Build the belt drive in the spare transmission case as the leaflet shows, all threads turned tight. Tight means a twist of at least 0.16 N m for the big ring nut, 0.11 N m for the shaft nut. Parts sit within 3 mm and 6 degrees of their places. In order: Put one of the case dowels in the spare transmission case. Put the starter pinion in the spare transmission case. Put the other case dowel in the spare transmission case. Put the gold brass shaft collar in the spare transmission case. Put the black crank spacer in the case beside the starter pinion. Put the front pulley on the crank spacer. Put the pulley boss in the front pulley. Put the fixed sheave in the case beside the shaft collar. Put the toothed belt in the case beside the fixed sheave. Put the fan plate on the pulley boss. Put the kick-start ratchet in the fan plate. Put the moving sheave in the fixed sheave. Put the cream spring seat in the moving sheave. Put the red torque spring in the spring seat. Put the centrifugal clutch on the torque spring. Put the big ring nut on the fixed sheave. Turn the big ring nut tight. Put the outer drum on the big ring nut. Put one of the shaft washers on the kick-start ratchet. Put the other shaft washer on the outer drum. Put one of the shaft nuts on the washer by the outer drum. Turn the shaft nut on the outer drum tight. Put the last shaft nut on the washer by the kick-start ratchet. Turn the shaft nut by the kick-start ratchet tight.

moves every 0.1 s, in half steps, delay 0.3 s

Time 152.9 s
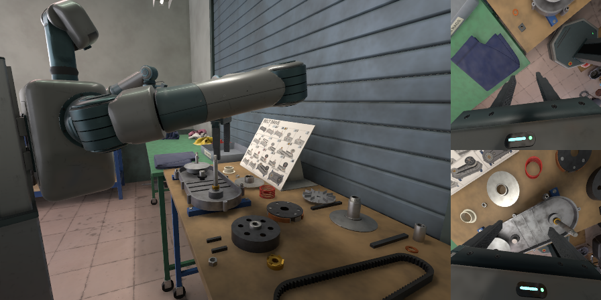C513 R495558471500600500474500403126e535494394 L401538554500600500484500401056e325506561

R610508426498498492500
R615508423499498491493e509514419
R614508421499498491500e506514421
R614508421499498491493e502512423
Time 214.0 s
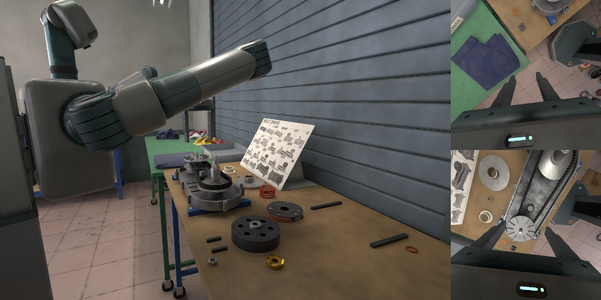C513 R470547493500600500422500437108e519476420 L401538554500600500483500401056e324506561

R555524371
R555524371497500499495
R555524371
R555524371497500499495
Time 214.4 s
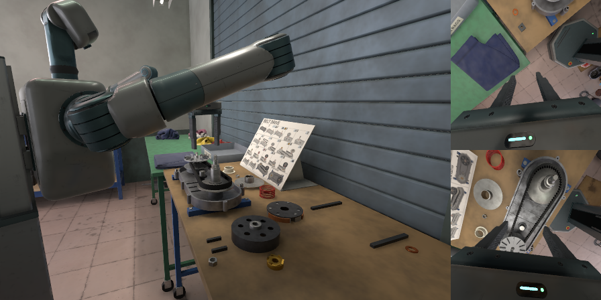C513 R478550474500600501422501437097e529478399 L401538554500600500483500401056e324505561

R555524371498500501500e515536371
R555524371498500501494
R555522371
R553522372499500498495
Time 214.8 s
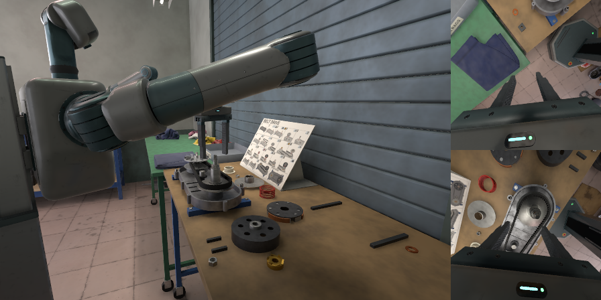C513 R489555450500600501422501437087e535484376 L401538554500600500483500401056e324505561

R553524372
R553524372499500498494e470550363
R555524371e460552365
R555522371498500501495e450556369
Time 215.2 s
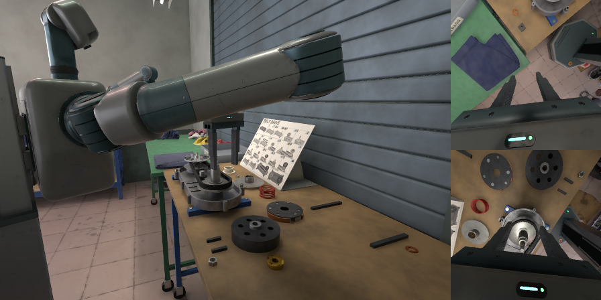C513 R498558428500600501422500437076e535492349 L401538554500600500483500401056e324506561

R555522371e442556378
R555524371498500501495
R556524372499500498500
R556524372499500498494
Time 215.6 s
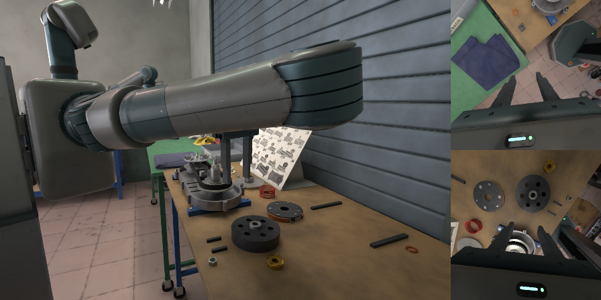C513 R508562406500600501422501437065e527502321 L401538554500600500483500401056e324506561

R556524372
R555530375
R546552392
R537576414e448534461
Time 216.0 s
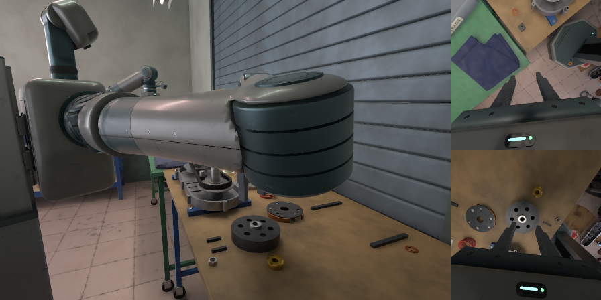C513 R517566385500600501422500437054e512514298 L401538554500600500483500401056e324506561

R523586446e470520478
R512580474499500498497
R505562490
R502542496
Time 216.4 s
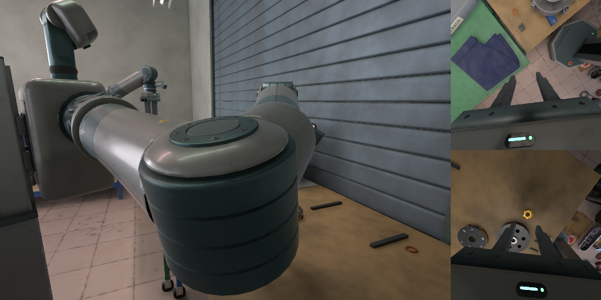C513 R525574366499600501422500437054e497523285 L401538554500600500483500401056e324506561

R501526497
R499516498
R501510497
hold
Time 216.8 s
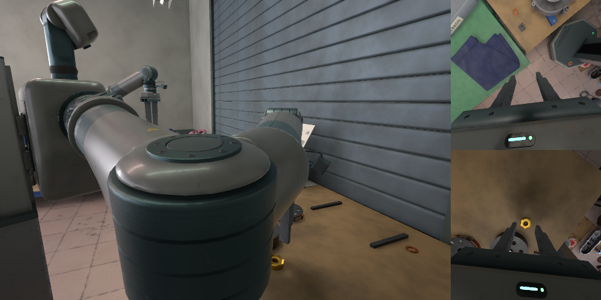C513 R526585363500600500422500437051e494524283 L401538554500600500483500401056e324506561

hold
hold
hold
hold
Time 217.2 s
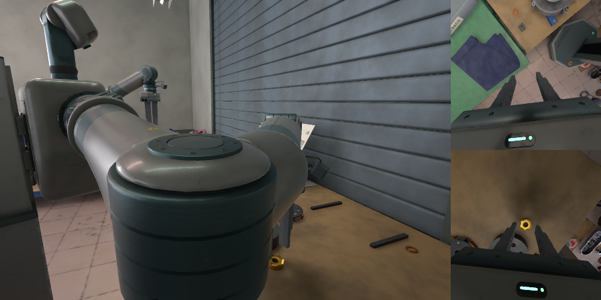C513 R526587363500600500422500437051e494524282 L401538554500600500483500401056e324506561

R499502498
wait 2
R501520497
R501534497
R501538497
R501530497
R501520497
R500514496
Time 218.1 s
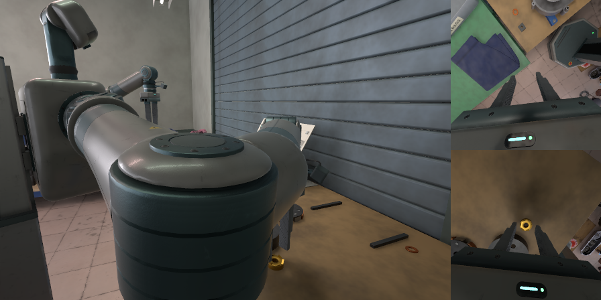C513 R526590363500600500422500437051e494524282 L401538554500600500483500401056e324506561

hold
R501506497
hold
R501502497500500500460
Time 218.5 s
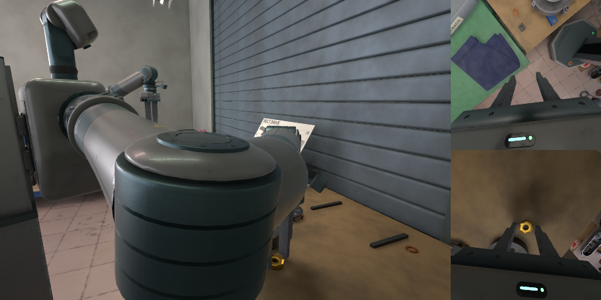C513 R526594363500600500422500437051e494524283 L401538554500600500483500401056e324506561

R501502497500500500460
R501502497500500500460
R501502497500500500490
R501502497500500500490
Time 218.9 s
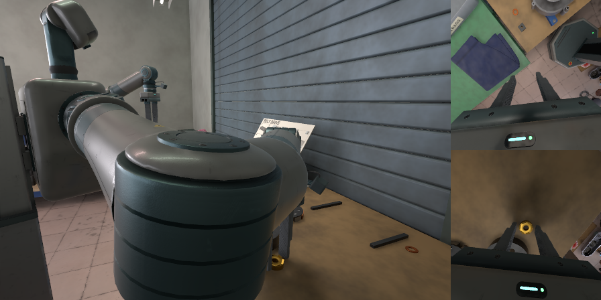C513 R526594363500600500422500437049e494524283 L401538554500600500483500401056e324506561

R501502497500500500490
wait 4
R501474497
R499444498e515500509
R499408498e520498514
R497386502e530496522
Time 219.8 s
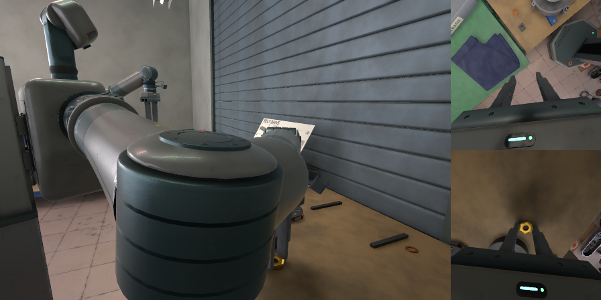C513 R527594363500600500422500437037e494524283 L401538554500600500483500401056e324506561

R491376515
R485376533
R473392556
R464408579
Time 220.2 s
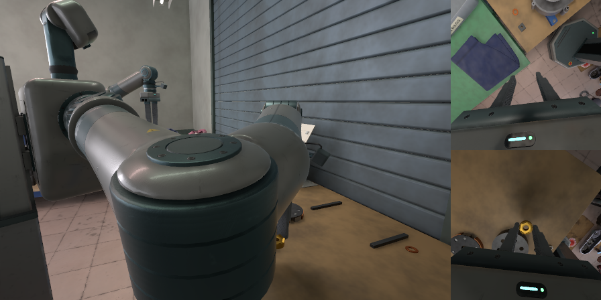C513 R526581363500600500422500437037e494525283 L401538554500600500483500401056e324506561

R456432597
R452448609
R449462616
R445468618
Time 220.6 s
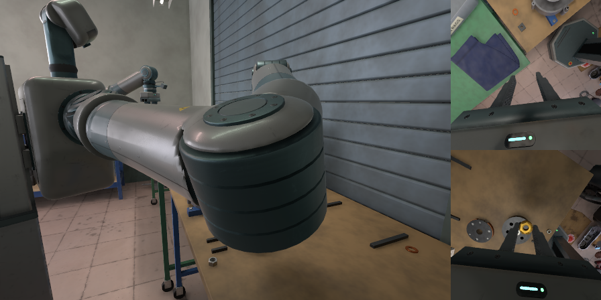C513 R522559374501600499422500437037e504518291 L401538554500600500483500401056e324505561

R445470618
R445470621
R445470621e562422652
R446470619e549422657
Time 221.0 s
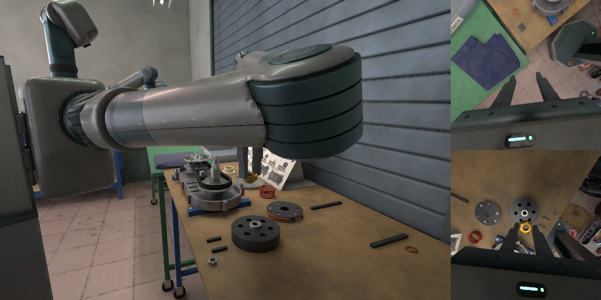C513 R513552394501600499422500437037e519506308 L401538554500600500483500401056e324505561

R446470619e539426659
R446468619e528430661
R446468619e517434663
R446468619e508440659
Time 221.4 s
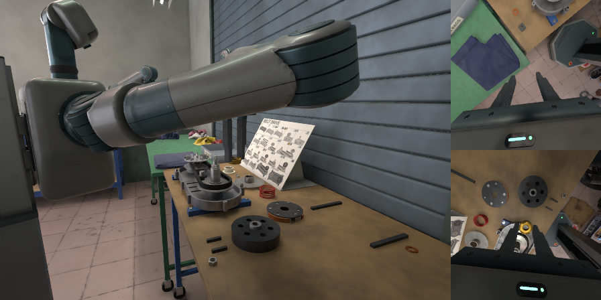C513 R504547415500600499422500437037e530493331 L401538554500600500484500401056e324506561

R446468619e498446658
R445470618e489450654
R446470619
R448470618
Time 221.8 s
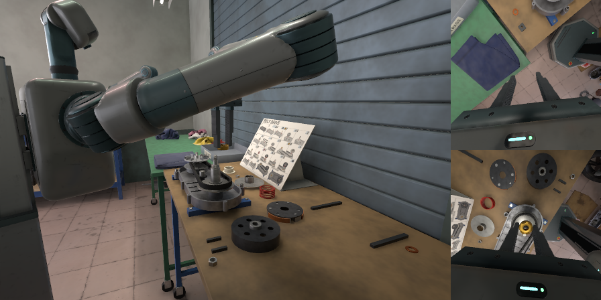C513 R495541437500600499422500437037e533482356 L401538554500600500484500401056e324506561

R447468617
R447468617e457468641
R445468618e450470636
R445468618e443474633
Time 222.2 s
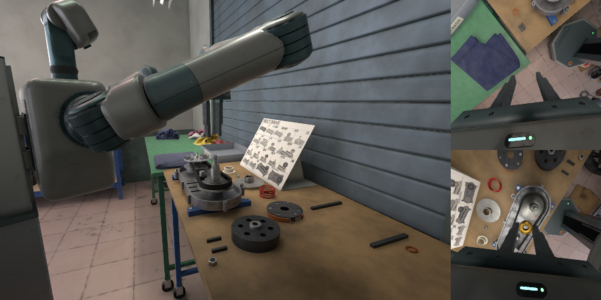C513 R486535458500600499422499437037e531473381 L401538554500600500483500401056e324506561

R445470618e438482632
R448474618e433488628
R448490618e432500626
R449512613e434514622
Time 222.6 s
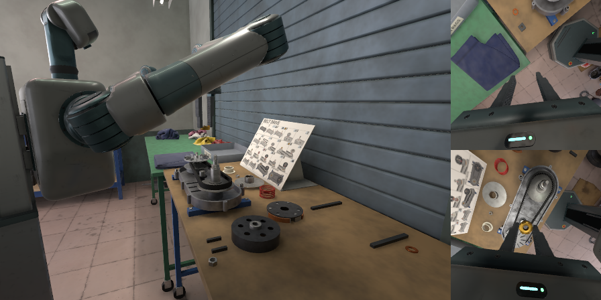C513 R477530478500600499422499437037e523467402 L401538554500600500484500401056e324506561

R457552594e447534610
R468586571
R482612544
R493622519
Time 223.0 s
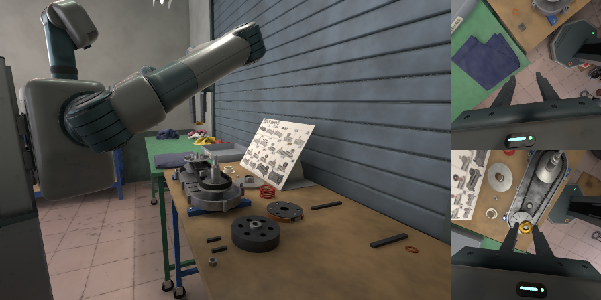C513 R468529499500600499422499437037e512465422 L401538554500600500484500401056e324506561

R498610504
R499588498
R498560497
R500540496
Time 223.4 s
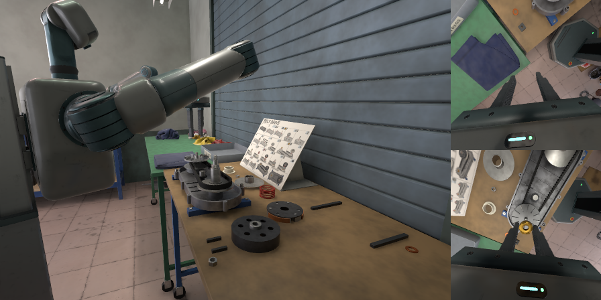C513 R464547507500600499422500437037e509474433 L401538554500600500484500401056e324505561

R500524496
R500514496
hold
hold
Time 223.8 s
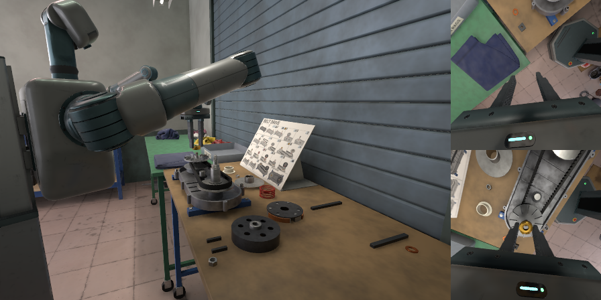C513 R464557507500600500422500437037e511481435 L401538554500600500483500401056e324505561

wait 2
R501500497
R501504497
R500508496
R500512496
R500514496
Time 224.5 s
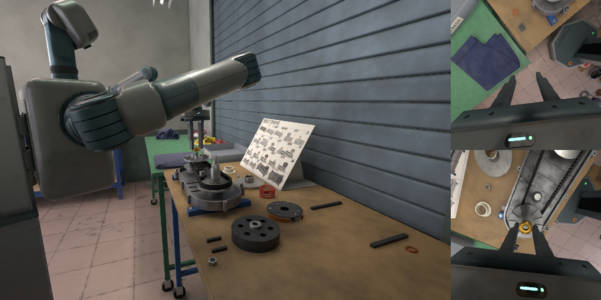C513 R464559507500600500422500437037e512482435 L401538554500600500483500401056e324505561

R500514496
R500514496
hold
R501506497
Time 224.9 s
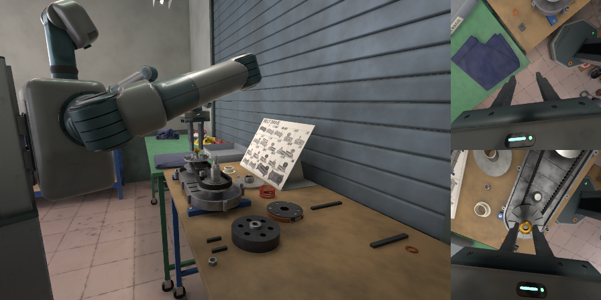C513 R464560507500600500422500437037e512483435 L401538554500600500483500401056e324505561

hold
hold
hold
R500512496
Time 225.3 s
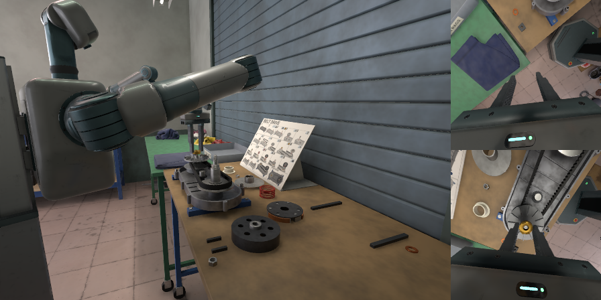C513 R464562507500600500422500437037e512484435 L401538554500600500483500401056e324505561

R500522496e494514513
R500526496
R501522497
hold
hold
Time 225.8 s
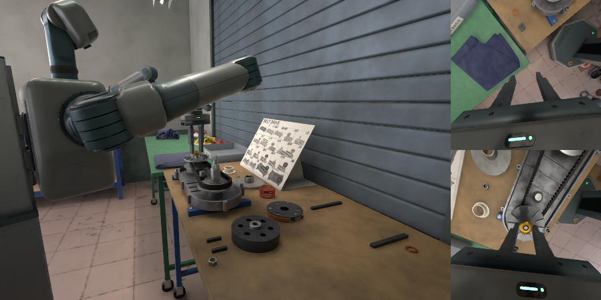C513 R464564507500600500422500437037e512485435 L401538554500600500483500401056e324505561

hold
hold
R500502496502500499510
R500502496502500499508
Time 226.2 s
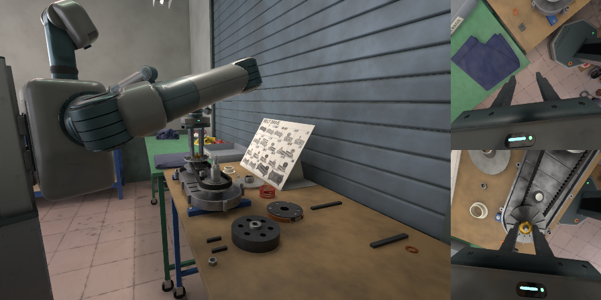C513 R464567507500600500422500437037e512485436 L401538554500600500483500401056e324506561

hold
R501500497500500500500
hold
hold
hold
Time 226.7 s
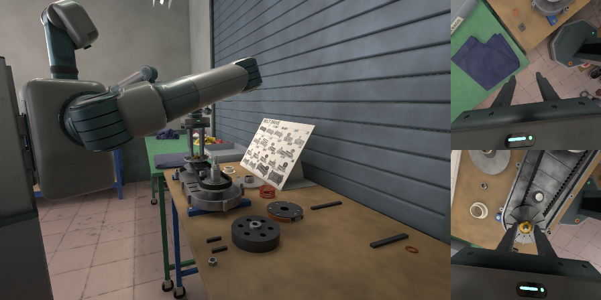C513 R464567507500600500422500437045e512485436 L401538554500600500483500401056e324506561

R498474497
R504450495500498500500
R529444489500482500500
R560462480500464500504
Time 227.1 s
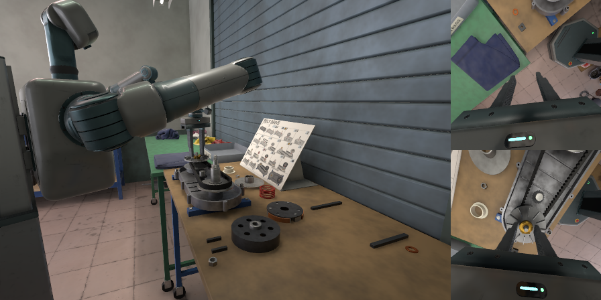C513 R464567507500600500422500437045e512485436 L401538554500600500483500401056e324506561

R593492471500444500500
R613514466500434500500
R621530464500428500500
R622534463500426500504
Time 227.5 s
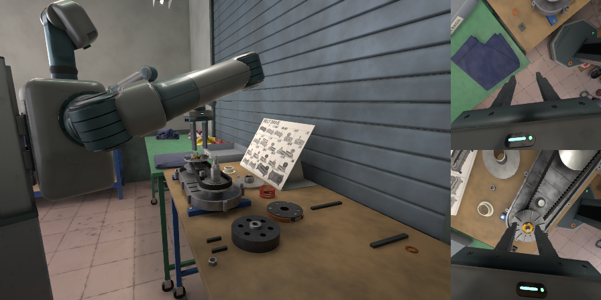C513 R470559506500600500431500428049e514482432 L400538554500600500483500401056e324506561

R624536462500424500500e539544453
R624534462500424500500e535542453
R624536462500424500500
R622536463500424500504
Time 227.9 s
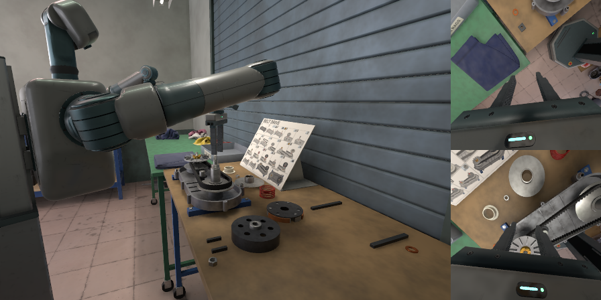C513 R491563500500600500467500406053e524490421 L401538554500600500483500401056e324506561

R616542467501428497500
R601548469501436497500
R568556477501456497500
R537558487
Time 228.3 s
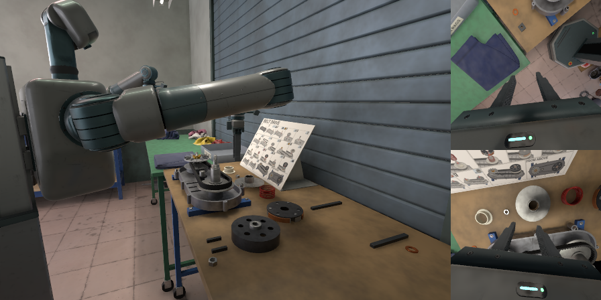C513 R512569494499600500512500401057e531496410 L401538554500600500483500401056e324506561

R513550494
R503536498500498500500
R501522497
R500514496
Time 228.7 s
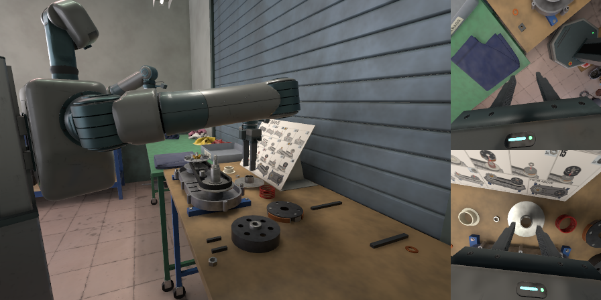C513 R523577491500600500535500406057e534503404 L401538554500600500483500401056e324506561

R500508496
hold
hold
hold
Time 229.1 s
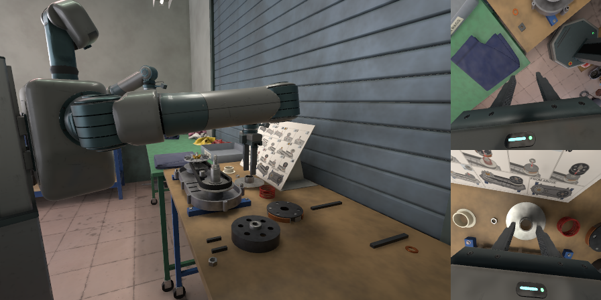C513 R524582491500600500536500407057e534506404 L401538554500600500483500401056e324506561

R501518497
R501534497
R501542497
R499538498
R499528498
